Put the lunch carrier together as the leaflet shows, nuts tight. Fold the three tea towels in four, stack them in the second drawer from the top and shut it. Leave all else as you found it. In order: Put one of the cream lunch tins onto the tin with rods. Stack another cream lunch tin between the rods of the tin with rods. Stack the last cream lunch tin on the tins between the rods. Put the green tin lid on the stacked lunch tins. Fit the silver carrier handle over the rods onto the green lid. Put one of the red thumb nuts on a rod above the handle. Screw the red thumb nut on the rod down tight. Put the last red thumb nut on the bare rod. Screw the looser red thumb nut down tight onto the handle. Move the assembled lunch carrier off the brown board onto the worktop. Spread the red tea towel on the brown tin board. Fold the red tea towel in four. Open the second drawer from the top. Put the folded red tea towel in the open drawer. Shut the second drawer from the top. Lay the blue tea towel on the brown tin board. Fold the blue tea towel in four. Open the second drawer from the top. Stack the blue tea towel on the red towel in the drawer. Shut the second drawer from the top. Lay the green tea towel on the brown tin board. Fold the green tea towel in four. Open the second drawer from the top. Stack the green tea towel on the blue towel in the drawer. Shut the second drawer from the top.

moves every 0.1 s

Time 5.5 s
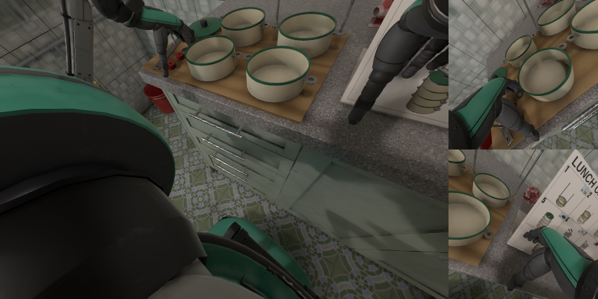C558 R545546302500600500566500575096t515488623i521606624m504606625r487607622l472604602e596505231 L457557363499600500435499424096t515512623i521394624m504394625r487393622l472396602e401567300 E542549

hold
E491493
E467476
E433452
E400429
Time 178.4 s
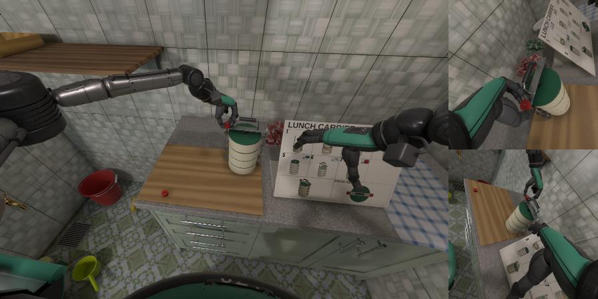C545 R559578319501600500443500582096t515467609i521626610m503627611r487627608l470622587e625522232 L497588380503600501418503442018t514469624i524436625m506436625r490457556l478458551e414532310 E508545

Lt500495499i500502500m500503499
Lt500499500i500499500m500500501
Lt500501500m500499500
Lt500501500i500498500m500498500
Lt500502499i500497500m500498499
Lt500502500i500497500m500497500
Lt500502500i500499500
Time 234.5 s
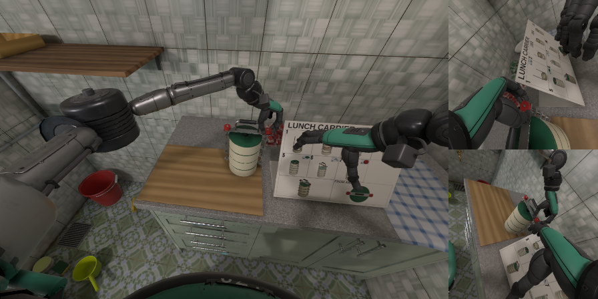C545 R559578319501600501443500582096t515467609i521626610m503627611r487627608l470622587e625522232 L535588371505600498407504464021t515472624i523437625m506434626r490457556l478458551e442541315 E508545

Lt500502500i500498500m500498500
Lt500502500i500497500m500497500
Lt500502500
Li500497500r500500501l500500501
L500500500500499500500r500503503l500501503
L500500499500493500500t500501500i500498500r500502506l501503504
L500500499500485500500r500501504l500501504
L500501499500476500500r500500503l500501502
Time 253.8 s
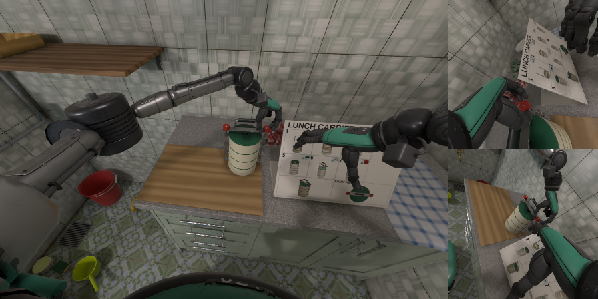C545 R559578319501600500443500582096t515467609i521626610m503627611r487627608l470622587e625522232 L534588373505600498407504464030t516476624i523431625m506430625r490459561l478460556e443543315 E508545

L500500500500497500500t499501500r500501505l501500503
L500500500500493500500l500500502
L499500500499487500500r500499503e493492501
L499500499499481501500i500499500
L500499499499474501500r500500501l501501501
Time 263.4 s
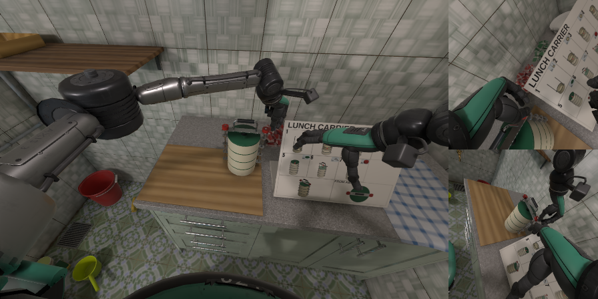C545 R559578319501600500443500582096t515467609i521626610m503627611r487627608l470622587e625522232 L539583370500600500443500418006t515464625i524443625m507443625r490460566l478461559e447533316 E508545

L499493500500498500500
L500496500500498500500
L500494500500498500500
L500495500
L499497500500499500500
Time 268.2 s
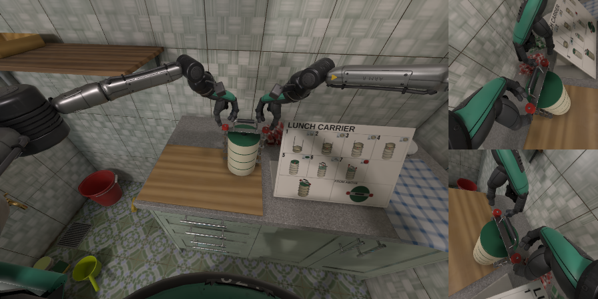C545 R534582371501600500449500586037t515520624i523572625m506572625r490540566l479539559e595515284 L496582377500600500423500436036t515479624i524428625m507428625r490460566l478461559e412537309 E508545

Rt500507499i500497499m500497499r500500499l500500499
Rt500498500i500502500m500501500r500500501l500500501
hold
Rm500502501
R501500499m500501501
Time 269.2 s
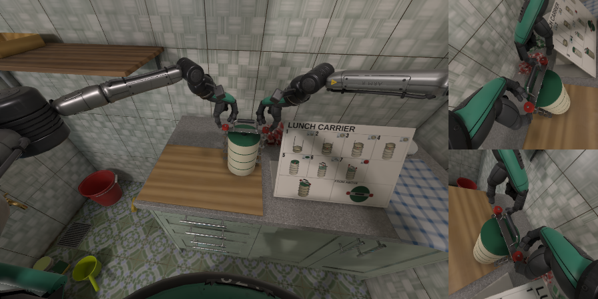C545 R535584371501600500449500586032t515524624i523571625m506571625r490540566l479539559e596515284 L496585377500600500423500437033t515477624i524428626m507429625r490460566l478461559e412537309 E508545

R501507499t500499501i500500501m500499501r500500501l500500501 L499508500t500498500i500501500m500501500r500500501
R501507499t500503500i500498500m500498500r500500499l500500499 L500507500i500502500e500500500
R500506500t500498500i500499500m500500501r500500501l500500501 L500506500r500500501e500499500
R500504500t500499500 L500504500t500502500
Lt500501500
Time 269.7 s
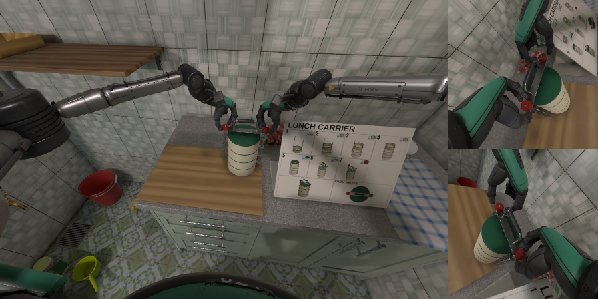C545 R536588370501600500449500586030t515524624i523570625m506570626r490540567l478539560e596517284 L496588377500600500423500436031t515476624i524430626m507430625r490460566l478461559e412538309 E508545

L500500499
Rr500500499l501500500
hold
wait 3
R499500500
hold
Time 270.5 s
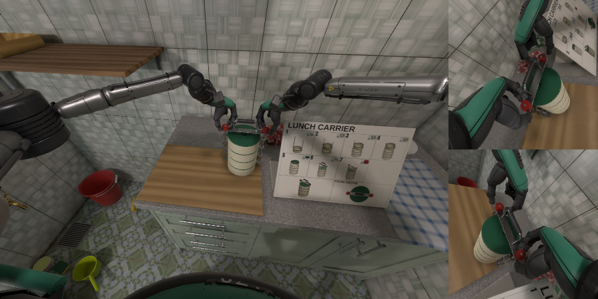C545 R535588371501600500449500586031t515524624i523570625m506570626r490540566l479539560e596517284 L496588377500600500423500436031t515476624i524430626m507430625r490460566l478461559e412538309 E508545

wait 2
Rt500504500i500496500m500494499 Lt500495500i500506500m500505500
hold
Rt500504500i500496500m500494499 Lt500495500i500507500m500505500
Rt500504500i500495500m500498500 Lt500496500m500505500
Rm500501500 Lt500498499i500503499m500501499
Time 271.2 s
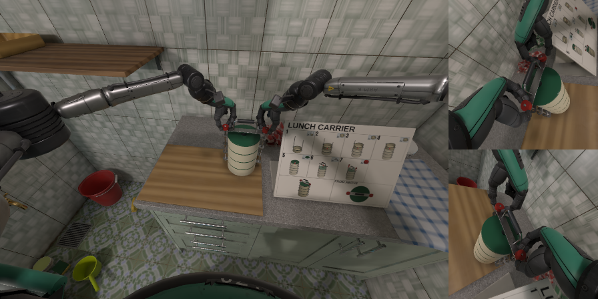C545 R535588371501600500449500586021t515529624i524565626m506565625r490540566l479539560e596517284 L496588377500600500423500436021t515472625i524436626m507436626r490460566l478461559e412538309 E508545

Rt500504500i501500500m500501500 Lt501492498i499505498m499503498r500500498l501500499
Rt500506499i500497499m500496499l500500499 Lt501487496i499507497m499505497r500500497l501500497
Rt501513496i499493498m500492498r500500497l500500497 Lt501486496i499508498m499506498
Rt502516494i498490497m500490496 Lt501486496i499508498m500506498r500500497
Rr500500497l501500497 Lt501486496i499509498m500506498r500500497l500500498
Rt502516495i498490497m500490497r500500497l501501497 Lt501485496i498509497m500507498l500500498
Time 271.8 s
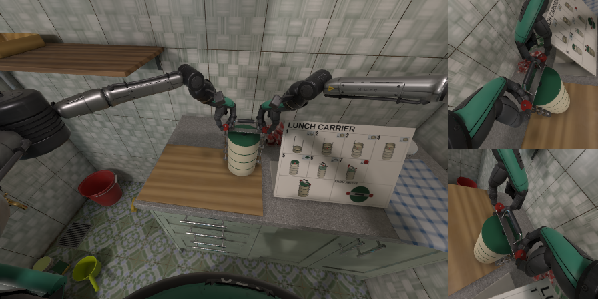C545 R535588370501600500449500586017t515531624i524564625m506564625r490540563l479539557e596517284 L496588377500600500423500436018t515470624i524438626m506436624r490460562l479460556e412538309 E508545

Rr500500497 Lt501484495r500500497l500499498
Rr500500497l500500498
Rr500500497l500500498 Li499509497r500499497l500499498
hold
Rt502516495m499492496r500501497l500501498
Lt500484495r500499498l500499498
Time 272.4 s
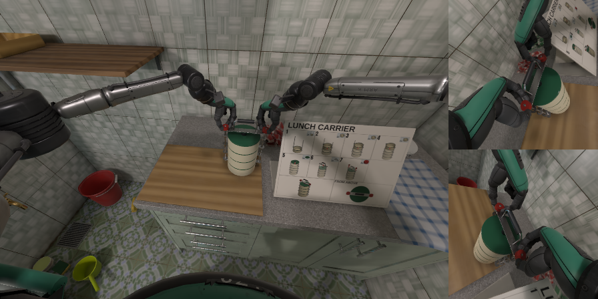C545 R535588371501600501449500586017t515531624i524563625m506563625r490540558l479540553e596517284 L496588377500600500423500436017t516470624i524438625m506437625r490459558l478459553e412538309 E508545

Rt502515496i499492498m500492497l500501498
Rm500492497r499501499
Rt502516495i499491497l500501499 Lr499499499
Rt502515495r499502499
L499499500i498510497m500507497r499498499
Rt502514496i498492498m500492497
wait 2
R500499499500504500500
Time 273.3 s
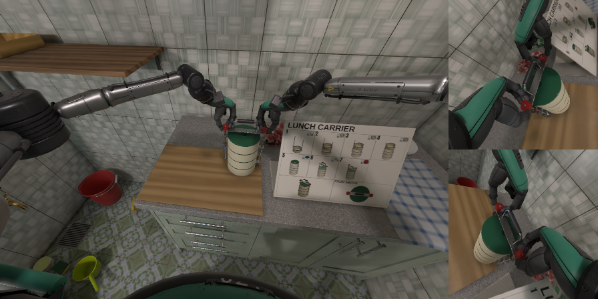C545 R535588371501600500449500586017t516531624i524564625m506563625r490543556l478542551e596517284 L496588377500600500423500436017t516470624i524438626m506437625r489457556l478458551e412538309 E508545

R500500499500509500500
R500500499500515500500t501515495i498491497
R500500500500519500500
R500500500500521500500e488484503
R500500499500522500500
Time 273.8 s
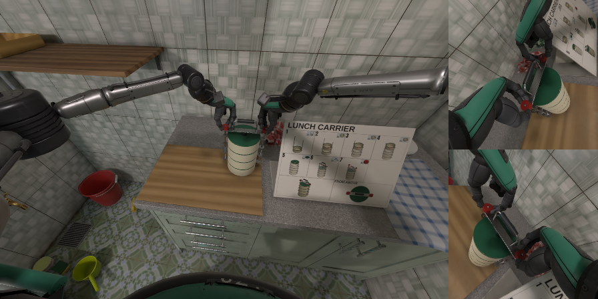C545 R535588371500600501474500597017t515531624i524563625m506563625r490543556l478542551e592511285 L496588377500600500423500436017t515470624i524438626m506437625r489457556l478458551e412538309 E508545

R501500499500523500500
R501500500500522500500t502516495
R501500500500522499500i498490497m500491497
R500500499500522499500
R500500499500522500500
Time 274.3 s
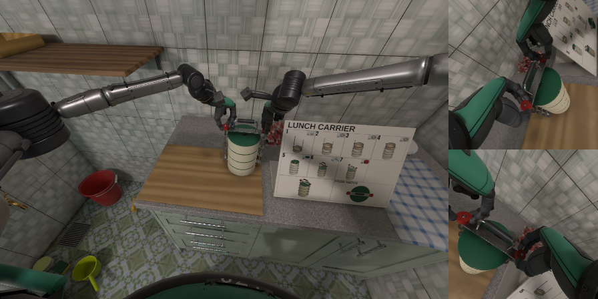C545 R535588371501600501511499599017t516531624i524564625m506563625r490543556l478542551e586507288 L496588377500600500423500436017t516469624i524438626m506436625r489457556l478458551e412538309 E508545

R500500499500521500500t500516495m499492497
R500501499500518500500
R501501499500513500500
R501500499500507500500
hold
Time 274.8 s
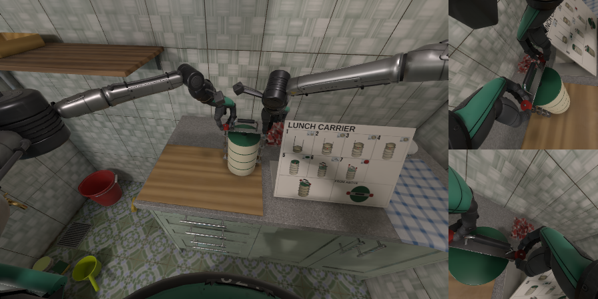C545 R535588370501600501542499591017t516531624i523564625m506563625r490543556l478542551e580507290 L496588377500600500423500436017t516469624i524438626m506436625r489457556l478458551e412538309 E508545

hold
R501501499499500500500t500513497i499492498m500494498
Rt500505499i500497499m500498499 Lt499485496
Rt500499500i500501500m500501500
hold
Rt500498500i499502500m500502500
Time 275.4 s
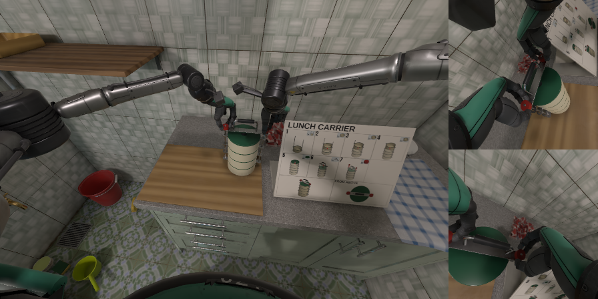C545 R535588370501600501543499590020t517529624i524565625m506564625r490543556l478542551e580507290 L496588377500600500423500436017t515469624i524438626m506436625r489457556l478458551e412538309 E508545

R500500500t500498500i500502500m500503500 Lt499486496i498509497m500506498
Rt500496500i500504500m500504500 Lt499487496
Ri500503500
Rt499498500m500503500r500499502l500499501 Lt499488496
Rt499499500r501497503l501497503 Li499508497m500505498
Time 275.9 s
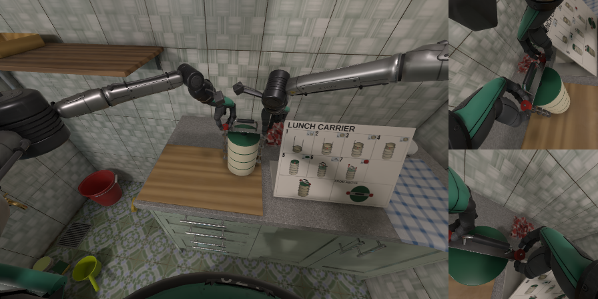C545 R535588370501600500542500591028t516525624i523569626m506568625r490542556l478541551e580507290 L495588377500600500423500436018t515470624i524438626m506436625r489457556l478458551e412538309 E508545

R499499500500499500500r500498506l501498505
R499499500500494500500t499499500r500499504l500499503 Lt499487496i499509497m500506498
R500499499500487500500r500500503l500500502 Lt500485495i498510497m500507497
R500499499500478500500r500500502l500500502 Lt500483495i498511497m500508497
R500500499500471500500r500500502 L500499499
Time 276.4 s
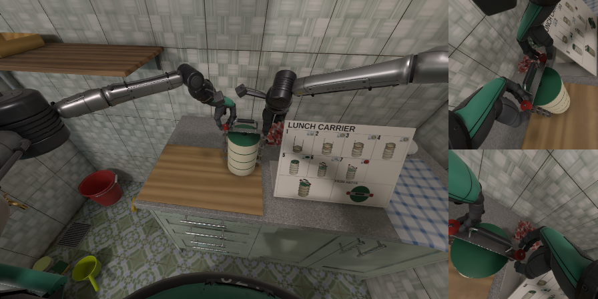C545 R535588370501600500525500597030t515525624i523570626m506569625r490540562l478539556e584507289 L496588377500600500423500436018t515469624i524437625m507436625r489457556l478458551e412538309 E508545

R500500500500468500500r500500502
R500499500500467501500m501500500r500500502l501500502e518505491
R500498500500467501500r500500502 Lt500485496i498510497m499507498
R499498500501468500500r500500502
R500499500501474500500l500500501 Lt500487496i498509497m499506498
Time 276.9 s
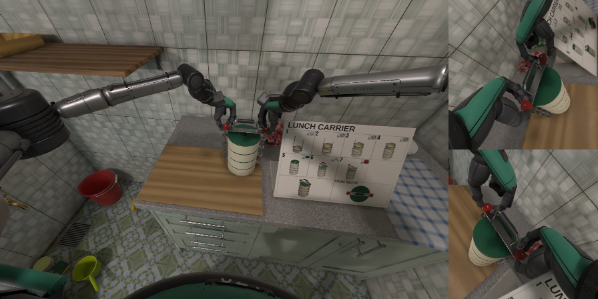C545 R535588371501600500466500594030t515524624i523570626m507569625r490540565l479539559e593512284 L496588377500600500423500436018t515469624i524438626m506436625r489457556l478458551e412538309 E508545

R500500499500480500500l500500501 Lt499488496
R500500499500489500500 Lt499490497i499508498m500505498
R500500500500496500500
R500499500 Lt500489497
hold
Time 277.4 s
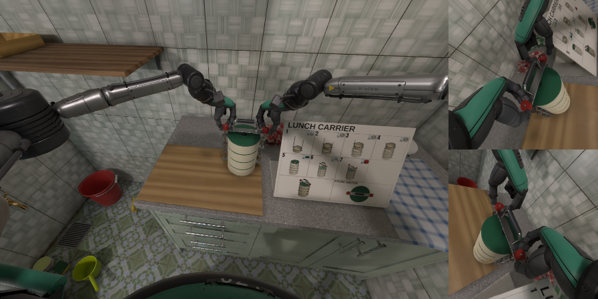C545 R535588371500600501449500586030t515524624i523570626m507569625r490540566l479539559e595516284 L496588377500600500423500436018t515470624i524438626m506436625r489457556l478458551e412538309 E508545

hold
hold
R499500498 Lt500490497
Rt500503500i500497500m500497500
Rt500505500i500495500m500495500
Ri500495500m500495500
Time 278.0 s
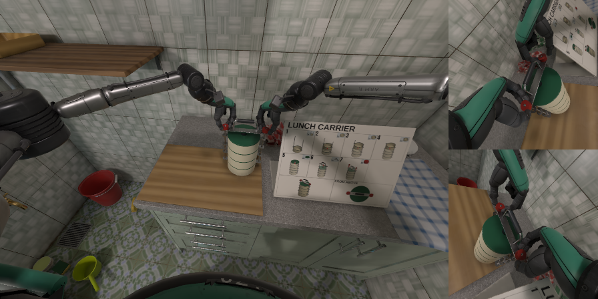C545 R535588370500600501449500586024t515528624i523566626m507567626r490540566l479539559e596516284 L496588377500600500423500436018t515470624i524438626m506436625r489457556l478458551e412538309 E508545

R500499499t500504500i500494500m500499500
Rt499500500i500499500m500498500
Rt500505498i500497498m499496498r500500499l500500499 Lt500489497
Rt501513496i499493498m499492497r500500497l500500497
Rt502520493i499490496m499489495l501500497
Rt502518494r500500497
Ri498490497m500489496r500500497l501501498
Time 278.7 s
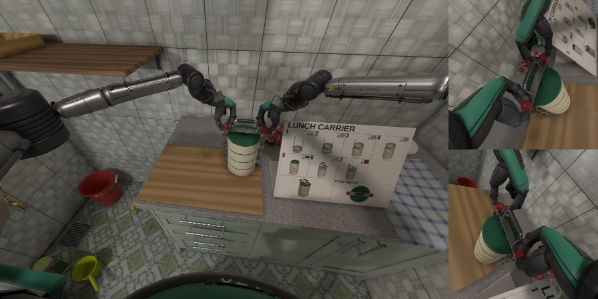C545 R535588370500600501449500586017t515532623i524563625m506565625r490540563l479539557e596516284 L496588377500600500423500436018t515470624i524438626m506436625r489457556l478458551e412538309 E508545

R500499500500501500500l501501498
R500499500500504500500r500500497l500500498
R500499499500509500500r500500497l500500498
R500499499500515500500
R500500499500520500500t501518494r500501497l500501498
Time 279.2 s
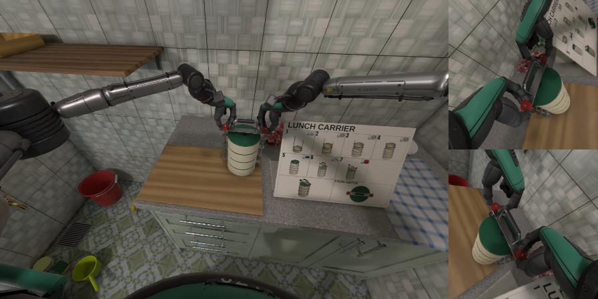C545 R535588370500600500460500592017t516532623i523563625m507565625r490540559l479540553e594513284 L496588377500600500423500436018t515470624i524438626m506436625r489457556l478458551e412538309 E508545

R500500499500522500500
R500500499500522500500e493497504
R500500499500522499500r499501499l500501499
R501500499500522500500
R501500499500522500500
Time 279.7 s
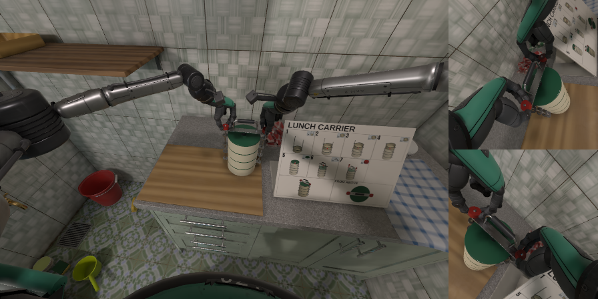C545 R535588370500600501500499600017t515532623i523563625m507565625r490541557l478541552e590510286 L496588377500600500423500436018t515470624i524437626m506436625r489457556l478458551e412538309 E508545

R501500499500522500500r500502499
R501500500500522500500
R501500500500521500500
R501500499500518499500
R501500499499513499500
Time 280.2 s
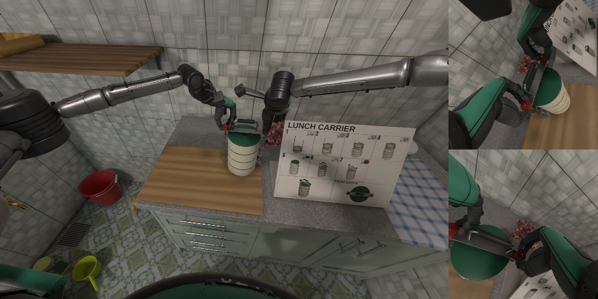C545 R535588370501600501537499593017t516532624i523563625m507564625r490543556l478541551e583509290 L496588377500600500423500436018t515470624i524437626m506436625r489457556l478458551e412538309 E508545

R501500499499507500500
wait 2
Rt500513496i499493498m499492497
Rt500505499i500498499m500497499
Rt500499500i500501500m500501500
Rt500499500i500501500
Rt500498500i499502500m500502500
